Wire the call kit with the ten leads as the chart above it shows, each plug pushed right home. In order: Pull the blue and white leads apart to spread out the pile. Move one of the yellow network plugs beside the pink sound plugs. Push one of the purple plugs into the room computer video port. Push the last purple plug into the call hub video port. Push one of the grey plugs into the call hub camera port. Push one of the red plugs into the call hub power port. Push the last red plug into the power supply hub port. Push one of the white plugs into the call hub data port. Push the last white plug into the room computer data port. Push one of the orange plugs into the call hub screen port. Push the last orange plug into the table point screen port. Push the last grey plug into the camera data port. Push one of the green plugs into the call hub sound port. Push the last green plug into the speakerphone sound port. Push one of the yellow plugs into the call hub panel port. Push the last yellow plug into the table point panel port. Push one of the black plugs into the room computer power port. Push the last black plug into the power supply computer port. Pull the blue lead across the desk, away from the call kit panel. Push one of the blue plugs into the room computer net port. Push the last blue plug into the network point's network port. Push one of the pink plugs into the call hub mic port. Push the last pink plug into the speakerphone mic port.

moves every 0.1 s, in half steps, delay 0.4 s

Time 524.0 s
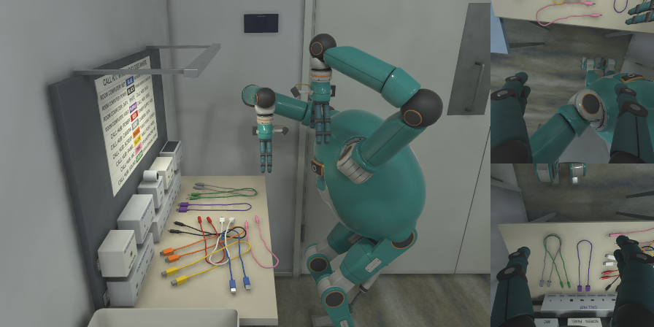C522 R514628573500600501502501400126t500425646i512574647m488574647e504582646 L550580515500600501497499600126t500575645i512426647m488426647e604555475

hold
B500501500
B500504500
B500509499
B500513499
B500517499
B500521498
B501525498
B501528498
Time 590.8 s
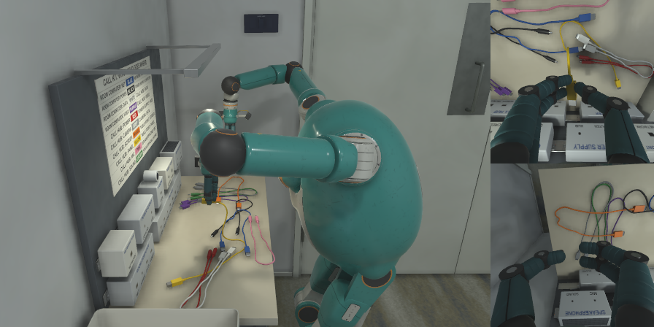C522 R482624615498600500499500400018t500482630i512517631m488517631e547560652 L472627500497600500493500400005t500511644i512492644m488487647e485563427

L559534580500552498500
L557538580502550500500
L555542580502550500500
L553546578500552500500
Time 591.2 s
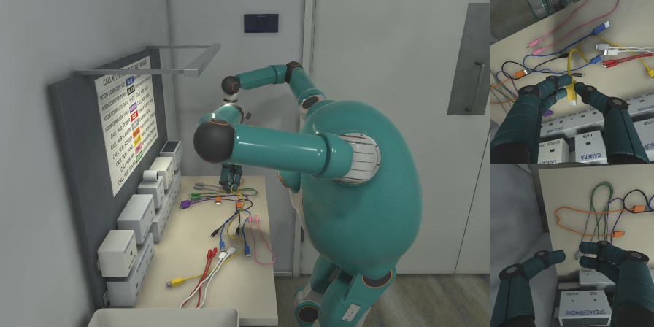C522 R481624615498600500500500400018t500482630i512517631m488517631e547560652 L486628517497600501455499410005t500511644i512492644m488487647e480563443

L551552574500550500500
L543566564502536500500t500477488i500515493m500522490
L532580550502522500500
L520586534t500474485i500518491m500524488e510548546
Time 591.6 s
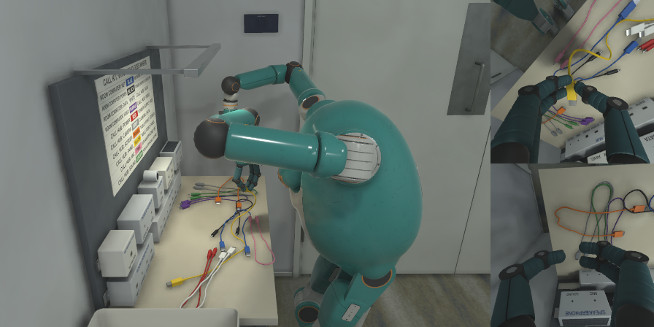C522 R481624615498600500499500400018t500482630i512517631m488517631e547560652 L498636535498600502425500434005t500511644i512492644m488487647e478569463

L512582522t500471482i500520489m500527486e510544532
L508566512t500470481i500522489m500528485
L504546504
L502526500t500472482i500520489m500527486
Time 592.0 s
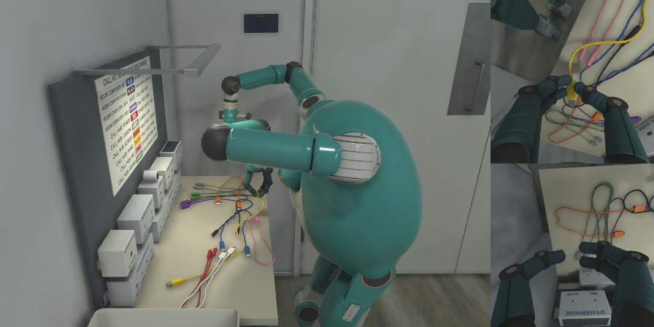C522 R482624615498600500499500400018t500482630i512517631m488517631e547560652 L507650548498600502410500457005t500511644i512491644m488486647e480578479

Lt500477487i500516492m500523489
Lt500476486i500517492m500524489
Lt500472483i500519490m500526486
Lt500471482i500520490m500527486
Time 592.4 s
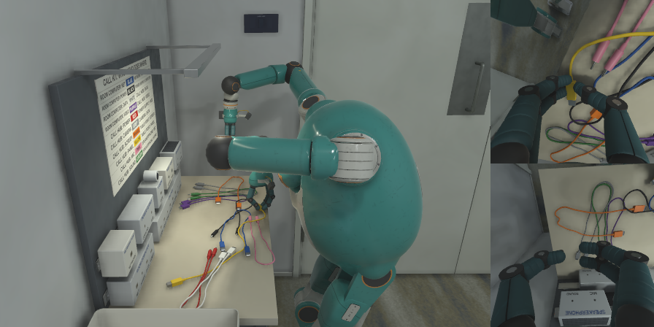C522 R482624615498600500500500400018t500482630i512517631m488517631e547560652 L509664552498600502409499458004t500510644i512491645m488486647e482586484

Lt500480489i500512494m500519491
Lt500498498i500498500m500504497
Lt500511501i500488502m500493499
Lt500513502i500486503m500491500
Lt500512502i500485503m500491501
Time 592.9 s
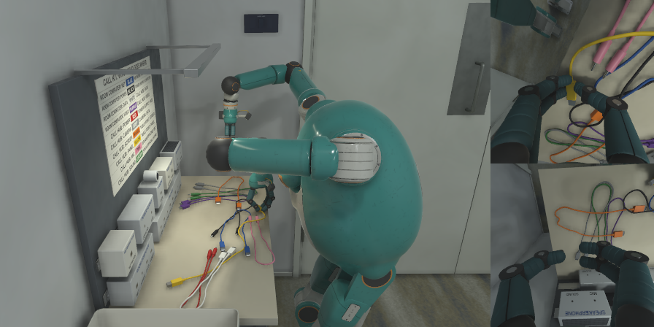C522 R482624615498600500499500400018t500482630i512517631m488517631e547560652 L509665552498600503409500458004t500510644i512492644m488486647e482587484

Lt500505501i500493501m500496501
Lt500501500m500499500
Lt500499500
L500492500i500498501
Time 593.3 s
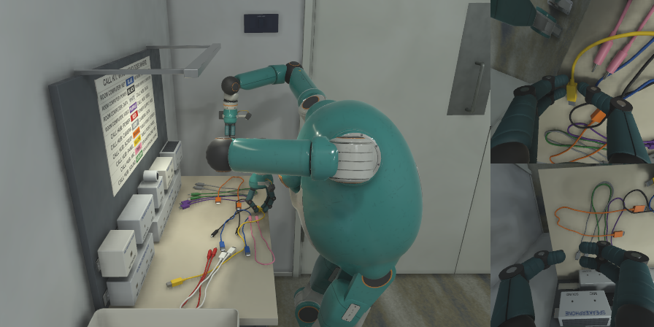C522 R481624615498600500499500400018t500482630i512517631m488517631e547560652 L509665552498600503409500458019t500519645i512483646m488482646e482587484

L500484500
L500474500i500501500
L500470500
L498478500
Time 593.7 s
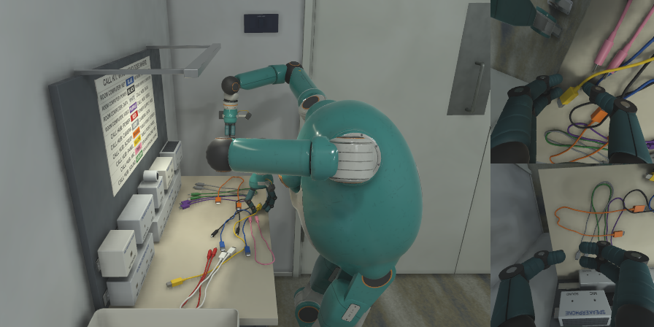C522 R482624615498600500499500400018t500482630i512517631m488517631e547560652 L509665552498600503409500457029t500524645i512478646m488478647e482587484

hold
hold
hold
hold
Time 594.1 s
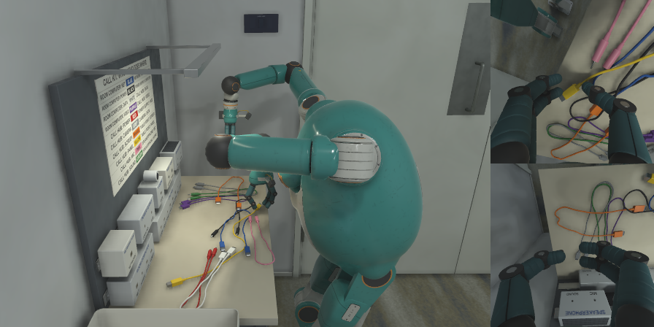C522 R482624615498600500499500400018t500482630i512517631m488517631e547560652 L509660552498600503410500457029t500523645i512477647m488478647e482584484

hold
Rt500493506i500506506m500506506
Rt500477515i500524515m500524515
Rt500459517i500544516m500544516
Rt500454509i500548508m500548508
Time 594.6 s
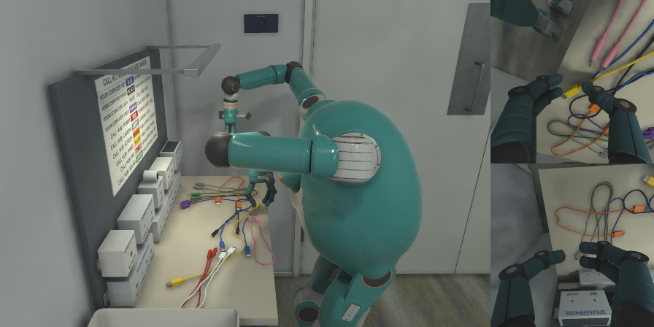C522 R482624615498600500499500400018t500482630i512517631m488517631e547560652 L509659552498600503409500457028t500523645i512478647m488478647e482583484

Rt500467501
Rt500482497i500516498m500516498
hold
hold
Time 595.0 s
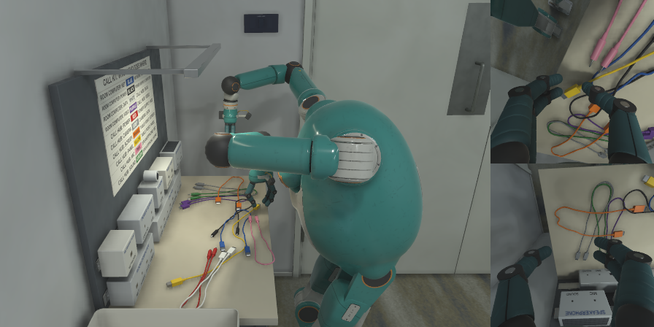C522 R482624615498600500499500400082t500451647i512550648m488550648e547560652 L509659552498600503409500457028t500523645i512478647m488478647e482583484

R484486488500498500500t500504500i500496500m500495500 L472482498500498500500
R470478472500494500500t500513500i500488500m500488500 L444466490500494500500
R460502452500482500500t500513500i500489500m500488500 L438460463500486500500
R455534436502472500500t500510500i500489500m500489500 L449462430500478500500
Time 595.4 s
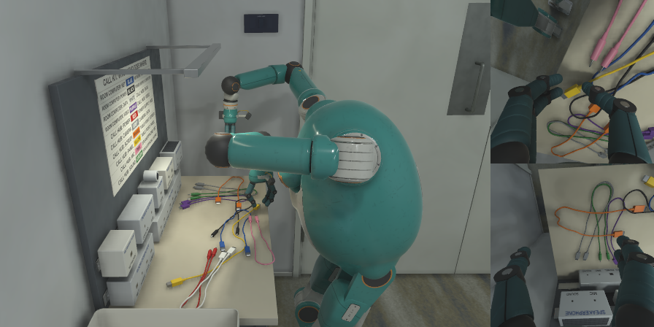C522 R481624615498600500499500400126t500426645i512574647m488574646e547560652 L509659552498600503409500457028t500523645i512478647m488478647e482584484

R451550430500466500500t500506500i500489500m500489500 L467466408500476500500e483470404
R449550430500466500500t500505500i500489500m500489500 L479472398500474500500e491470398
R449550432500466500500t500504500i500489500m500489500 L485478396500474500500e497476394
R449550432500466502500t500506500i500489500m500489500 L487480396500474498500e505480392
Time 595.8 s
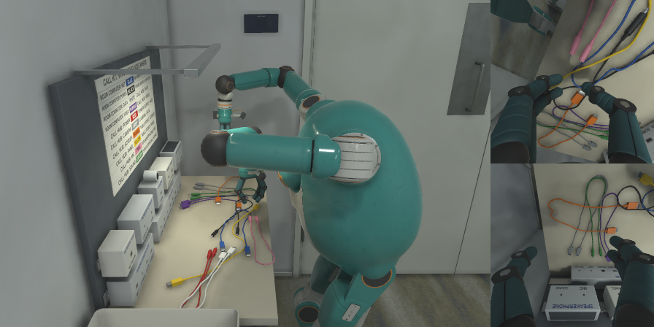C522 R475624608498600500509500400107t500438646i512563647m488562647e539564652 L499653546498600503413500451028t500523645i512478647m488478647e480580477

R449552434500466502500t500507500i500489500m500489500e428542457 L487480394498474498500
R447548434500466502500t500508500i500489500m500489500e432536451 L485476394498474500500
R447548432500466500500t500509500i500489500m500488500 L485476396500476500500
R447550432500466500500t500509500i500488500m500488500 L485478396500476498500
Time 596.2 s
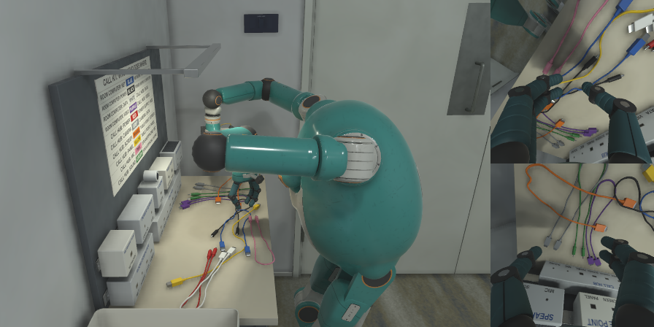C522 R464635593499600499534500406088t500444646i512549647m488549647e520575646 L494647525497600503424500435028t500523645i512478647m488478647e478574455

R449550434500472502500t500509500i500488500m500488500 L485478394498474498500
R451548436500482502500t500509500i500488500m500489500 L485478396498474500500
R458540444500490502500t500511500i500494500m500494500 L485476396498474500500
R468532456t500512500i500495500m500496500 L485476396500474500500
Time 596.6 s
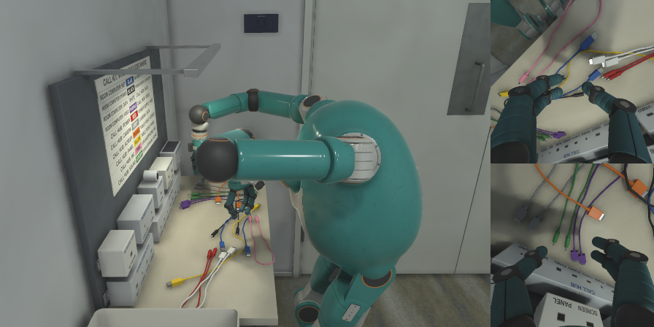C522 R453645578499600499556500417064t500454646i512536647m488535647e505585636 L491642502497600503437500422028t500523645i512478647m488478647e482570431

R482518476t500513500 L485476394500474500500
Rt500508498i500491498m500492498 L487478394498476500500e593476425
Rt500503500i500499500m500499500 L485478396498476500500e593478437
Rt500502500i500501500 L485476398498474500500e594482445
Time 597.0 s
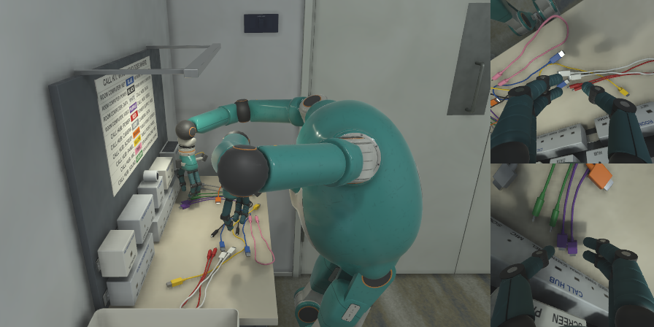C522 R443655566499600499566500425041t500466646i512524647m488524647e494592623 L488637479497600502454500411028t500523645i512478647m488478647e496566408

R500500500 L485478396498474498500e590486457
L483476394498474498500
L483476394500474500500
L483478398500476500500
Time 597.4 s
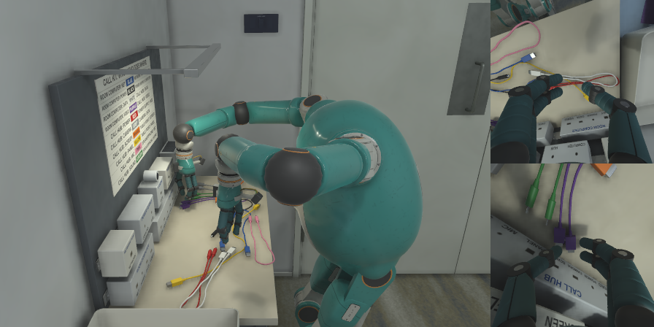C522 R441657564498600499566500425027t500476645i512520646m488520646e493594620 L485632457497600502471501404028t500523645i512478647m488478647e516561391

L485482414498480500500
L487486432498482500500
L494492460
L498496486
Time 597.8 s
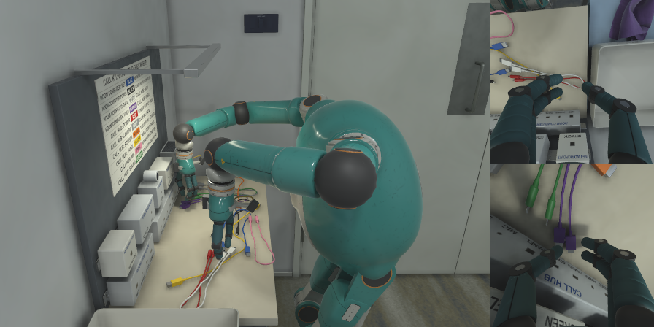C522 R441656564498600499566500425027t500477646i512522647m488521647e493594620 L482627434497600501490501401028t500523645i512478647m488478647e535559383

hold
hold
hold
hold
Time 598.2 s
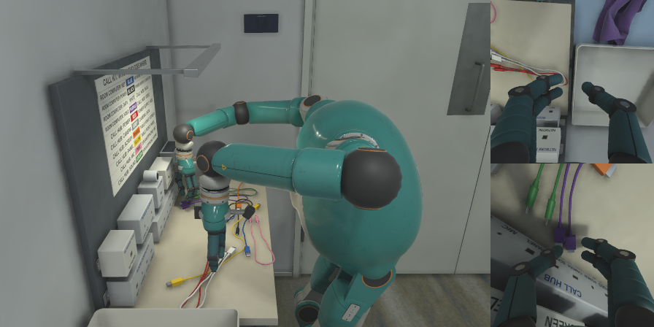C522 R441656564498600499566500425027t500477646i512522647m488521647e493594620 L480624422497600501500501400028t500523645i512478647m488478647e544558381

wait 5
R516510508500502500500
R532520516
R538526520
R534528518
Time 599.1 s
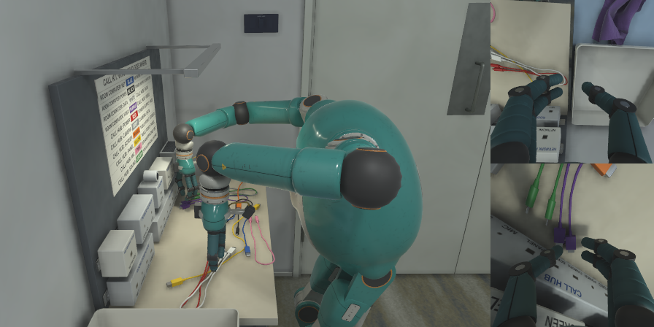C522 R441656564498600499566500425027t500477646i512522647m488521647e493594620 L480624422497600500500500400028t500523645i512478647m488478647e544558381

R520532512
R508532504
R508520492500502498500
R514506484
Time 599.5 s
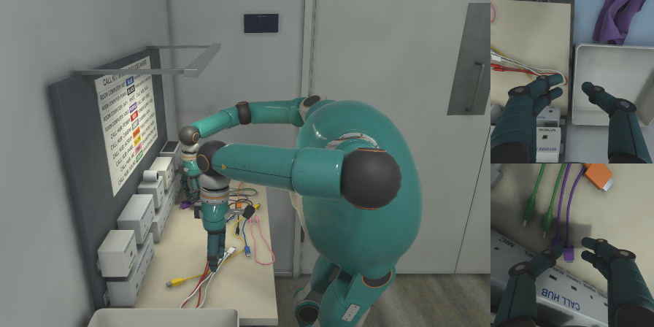C522 R447660566498600499566500424027t500477646i512522647m488521647e496595624 L480624422497600500500500400028t500523645i512478647m488478647e544558381

R518500480500500500500 L500500500
R516498482
R504486494
R490474504
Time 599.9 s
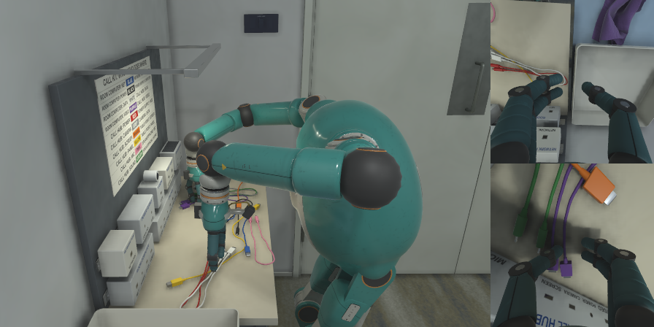C522 R450666567499600499565500424027t500477646i512522647m488521647e498598625 L480624422497600500500500400028t500523645i512478647m488478647e544558381

R476470498
R468476482
R464480472
R466484472
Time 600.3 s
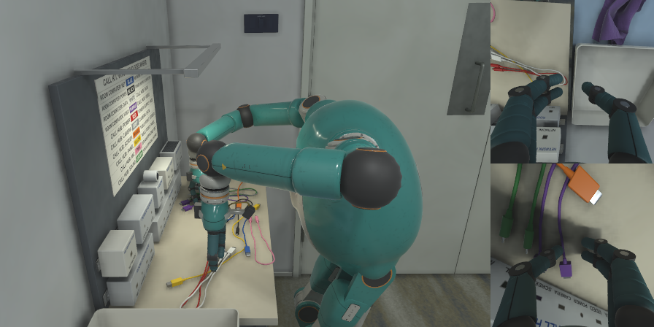C522 R453665564499600499565500424027t500477646i512522647m488521647e497598625 L480624422497600500500500400028t500523645i512478647m488478647e544558381

R480490482
R494496494
hold
hold
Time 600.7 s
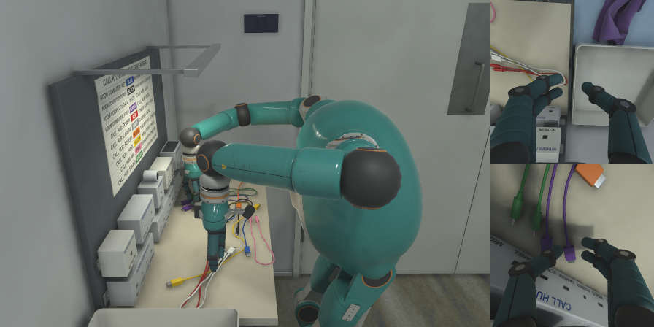C522 R447659561499600499565500424027t500477646i512522647m488521647e494596620 L480624422497600500500500400028t500523645i512478647m488478647e544558381

hold
R496520502500490500500e500500500
R492536504500482500500
R494540504500486500500
R496532502
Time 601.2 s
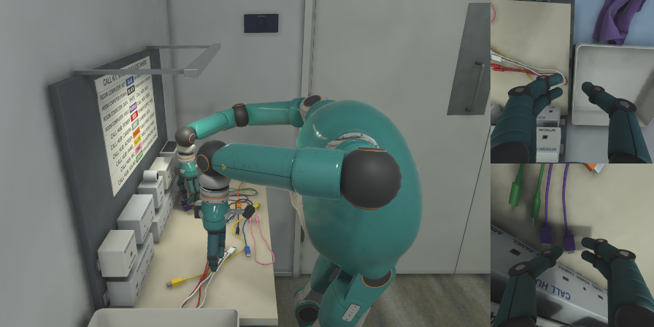C522 R444658559499600499565500424027t500477646i512522647m488521647e492596618 L480624422497600500500500400028t500523645i512478647m488478647e544558381

R500520502
hold
hold
R500502500
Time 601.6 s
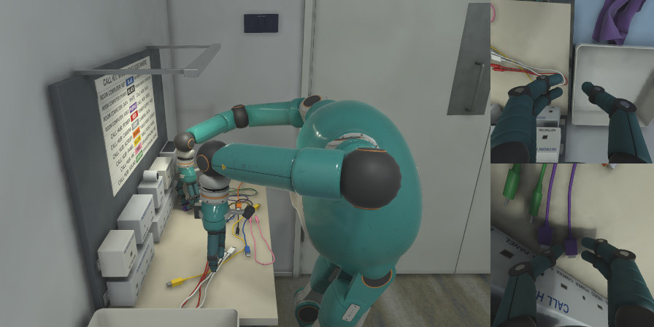C522 R443664560499600498571500430027t500477646i512522647m488521647e492597617 L480624422497600500500500400028t500523645i512478647m488478647e544558381

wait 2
Rt500505500i500495500m500494500
hold
Rt500505500m500494500
Rt500505500i500495500m500494500
Rt500501500i500495500m500499500
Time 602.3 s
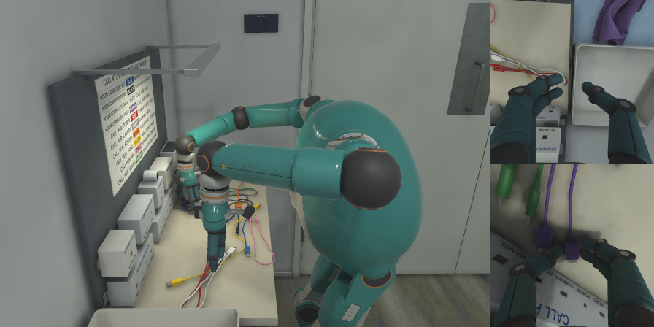C522 R443666560499600499571500430027t500477646i512521646m488521647e492598617 L480624422497600500500500400028t500523645i512478647m488478647e544558381

Rt500507497i500495498m500494497
Rt500521490i500486494m500484493
Rt500533482i500477489m500475488
Rt500535479i500474487m500472486
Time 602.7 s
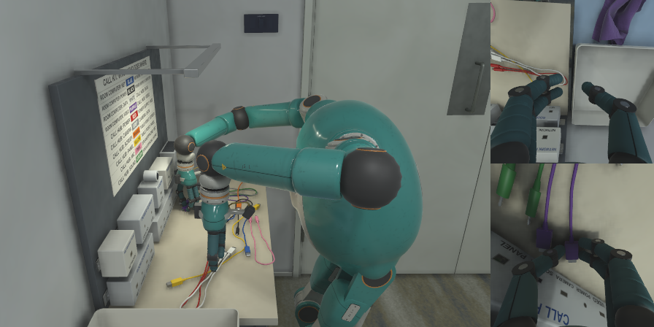C522 R443666560499600499571500430019t500481646i512517647m488516647e492598617 L480624422497600500500500400028t500523645i512478647m488478647e543558381

hold
Rt500533480
hold
hold
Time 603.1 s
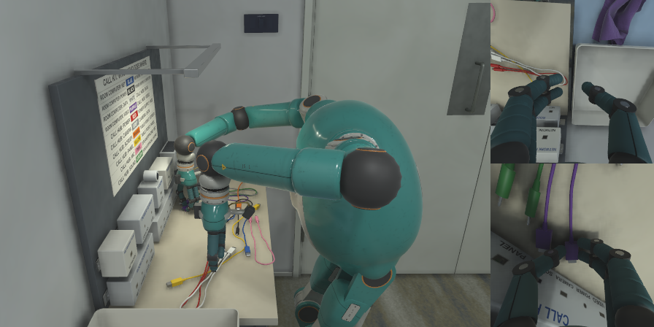C522 R443666560499600499571500430015t500483645i512515646m488515646e492598617 L480624422497600500500500400028t500523645i512478647m488478647e543558381

R512474490
R528448478
R550446460500508502500
R570464443498518500500
R575476429498524500500
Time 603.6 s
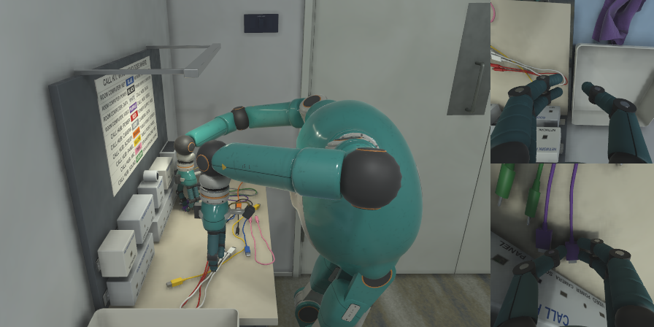C522 R443666560499600499571500430014t500484644i512516646m488515646e492598617 L480624422497600500500500400028t500523645i512478647m488478647e544558381

R569484421498528500500
R555492412498530500500
R543498404498530498500
R529500398498530500500
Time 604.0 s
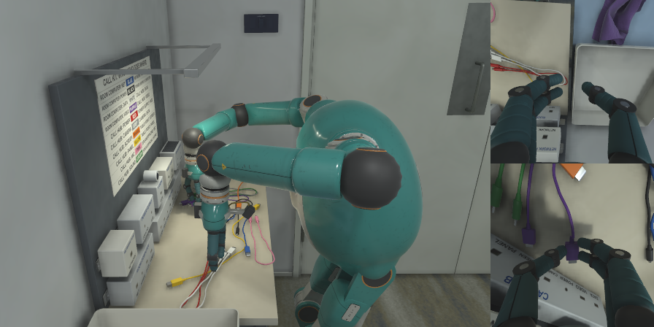C522 R453657552498600498567500426014t500484644i512516646m488515646e491595617 L480624422497600500500500400028t500523645i512478647m488478647e544558381

R517500396498530500500
R501500394496530500500e475502402
R485498394496530502500e479498398
R469500398498528502500
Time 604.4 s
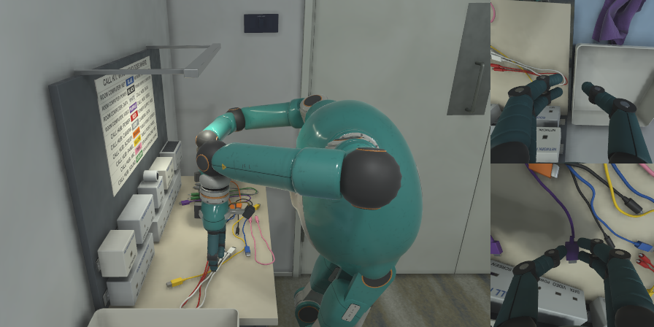C522 R465654533497600498550500413014t500484644i512516646m488515646e486598606 L480624422497600500500500400028t500523645i512478647m488478647e543558381

R457502402498528502500
R441504412498530502500
R431508423496528502500
R423514433498522502500t500532481i500473486
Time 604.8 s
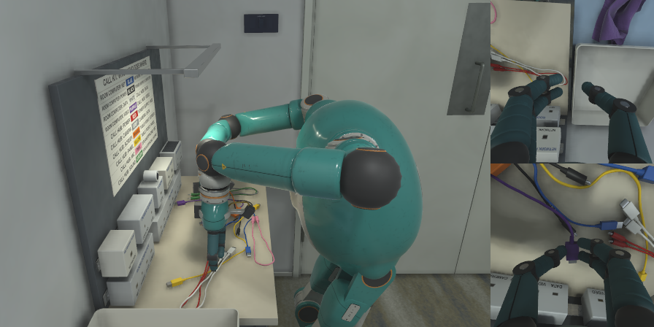C522 R465654510495600497529499404014t500484644i512516646m488515646e481599586 L480624422497600500500500400028t500523645i512478647m488478647e543558381

R422516443498516502500
R428514459
R440508472
R464504486
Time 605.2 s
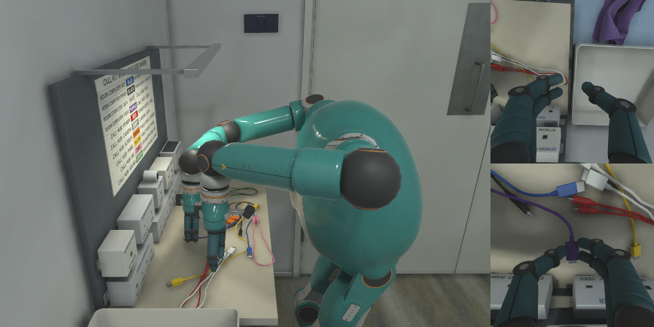C522 R454655491494600497508498400014t500484644i512516646m488515646e481598564 L480624422497600500500500400028t500523645i512478647m488478647e543558381

hold
hold
R498500502500500502500
hold
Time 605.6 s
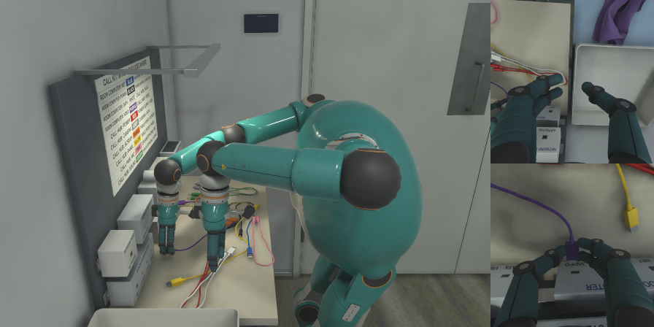C522 R439658482494600497501497400014t500484644i512515646m488515646e486596544 L480624422497600500500500400028t500523645i512478647m488478647e543558381

hold
R490498502500500502500
R482498502
R480498500
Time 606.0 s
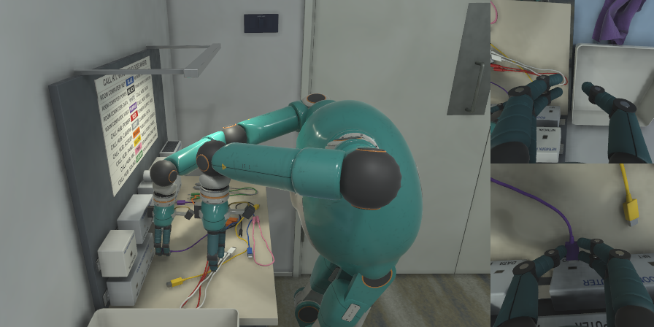C522 R437658481493600497501497400014t500484644i512515646m488515646e486595542 L480624422497600500500500400028t500523645i512478647m488478647e544558381

R480498500
R480498500
R478498500
R476498500
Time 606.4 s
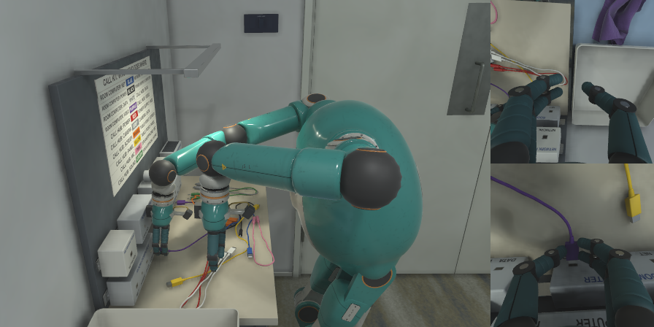C522 R435658482492600497501497400014t500484644i512515646m488515646e487595541 L480624422497600500500500400028t500523645i512478647m488478647e544558381

R478498504e538480440
Re528486460
Rt500533480i500474487
R486500504
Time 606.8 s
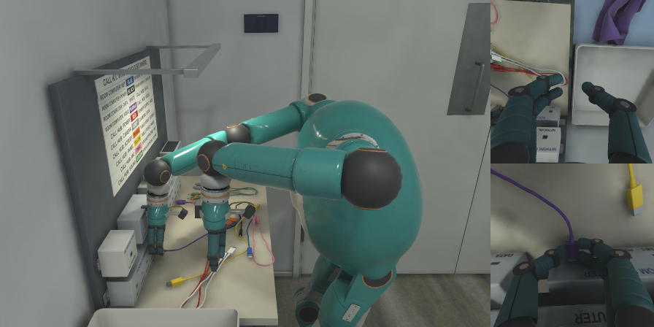C522 R433658481493600497501497400014t500484645i512515646m488515646e490593534 L480624422497600500500500400028t500523645i512478647m488478647e544558381

hold
hold
R486498504e482504524
R488498504e470508542
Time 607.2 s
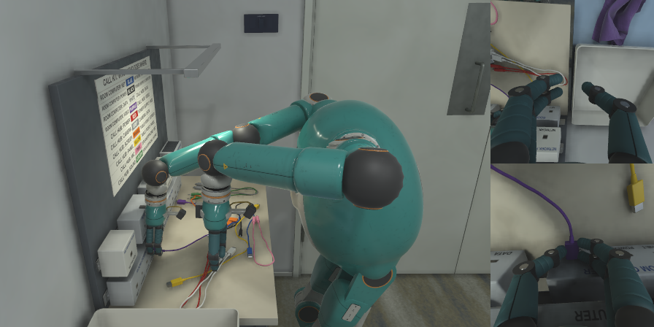C522 R432658481493600497501497400014t500484645i512515646m488515647e496590525 L481624422497600500500500400028t500523645i512478647m488478647e544558381

Re478506534
hold
hold
Rt500526486i500480491m500478490
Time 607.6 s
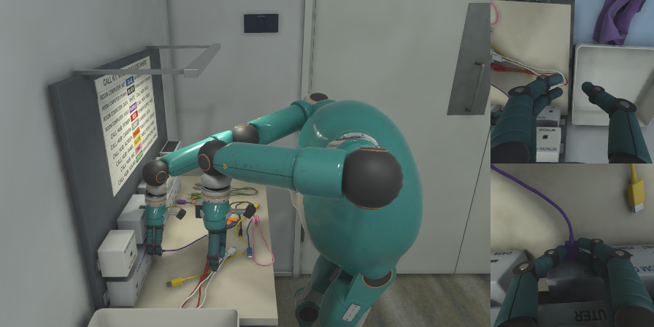C522 R432658481493600497501497400014t500484645i512515646m488515646e495591527 L481624422497600500500500400028t500523645i512478647m488478647e544558381

Rt500509497i500493498m500492498
Rt500499500i500501500m500501500
Rt500498500i500502500m500502500
Rt500498500i500503500m500503500
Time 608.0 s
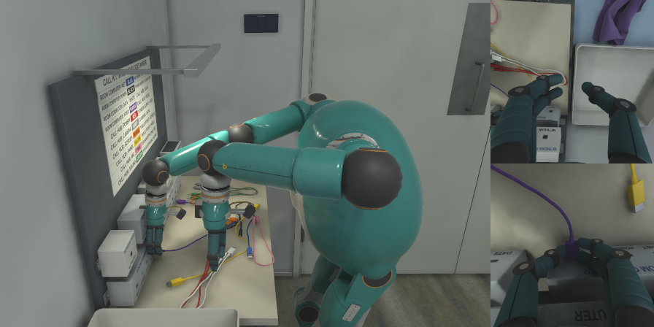C522 R432658481493600497502497400014t500484645i512515646m488515647e492592531 L480624422497600500500500400028t500523645i512478647m488478647e544558381

Rt500498500i500503500m500504500
Rm500505500
Rt500499499m500506500
Rt500500499
Rm500507501
Rm500507501
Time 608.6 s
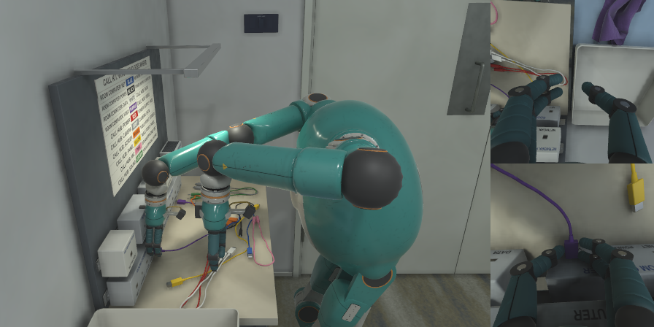C522 R431658481492600497502497400021t500479645i512519646m488516646e492592531 L480624422497600500500500400028t500523645i512478647m488478647e544558381

Rm500508501
hold
Rm500509502
hold
Rm500509502
Rm500510502 Lt500507502i500493502m500493502
Lt500524505i500476504m500476504
Lt500539503i500460502m500461503
Rm500511502 Lt500542498i500459498m500461499
Li500471495m500470495
Lt500515496i500485496m500484496
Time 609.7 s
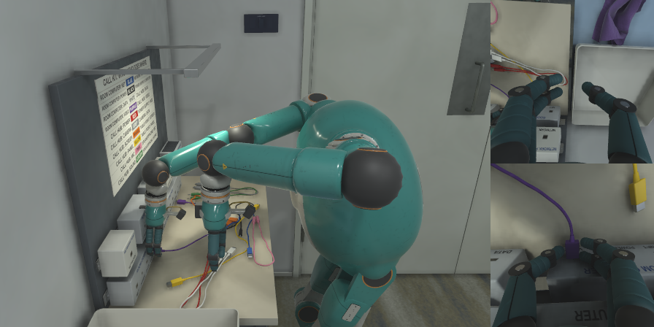C522 R431658481492600498502498400023t500479644i512520646m488518646e492592531 L480624422497600500500500400031t500525646i512476647m488476647e544558381

Rm500511503
Rm500512503
R492496502 Lt500497499i500504500m500504500
R502488502 Lt500488499i500512500m500512500
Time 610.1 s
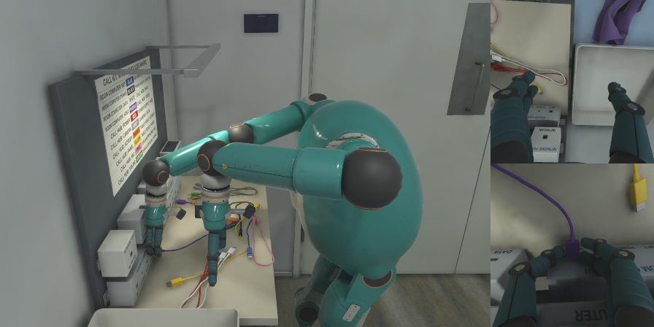C522 R431658481492600498502498400023t500479644i512520646m488518646e492592531 L480624422497600500500500400120t500570648i512432648m488433649e544558381

R516478506 Li500512500
R526474508 Lt500490499i500511499m500510499
R530474518500504498500t500500501i500501500m500498499 Lt500493500i500511500m500510500
R526472548500506498500t500499501m500494498 Lt500494500i500512500m500511500
